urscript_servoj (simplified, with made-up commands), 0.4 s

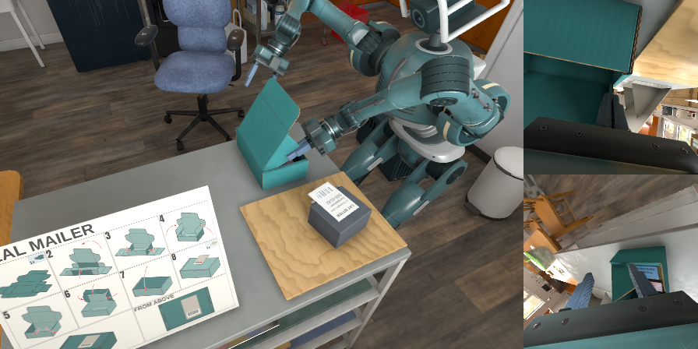R joints 135 62 -121 120 -94 60 -22, 491 -239 177, 60 15 -79, -80 20 -57, 62. L joints 129 8 -133 123 -140 68 131, 506 38 110, 89 -5 -45, 6 100 2, 2. Torso joints 257. Base. Camera 874 643 757, -29 -63 -72, -91 41 0
right: servoj([2.3593, 1.0897, -2.1118, 2.1027, -1.6425, 1.0538, -0.3823])
right: rq_move(111)
left: servoj([2.2507, 0.1431, -2.3210, 2.1431, -2.4491, 1.1926, 2.2897])
left: rq_move(250)
set_torso([0.257])
set_base([0.000, 0.000, 0.0000])

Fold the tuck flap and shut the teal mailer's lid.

right: servoj([2.4082, 0.9163, -2.1016, 1.9162, -1.5297, 1.1972, -1.0879])
left: servoj([2.2508, 0.1436, -2.3209, 2.1371, -2.4425, 1.1862, 2.2851])
left: rq_move(254)
set_torso([0.256])
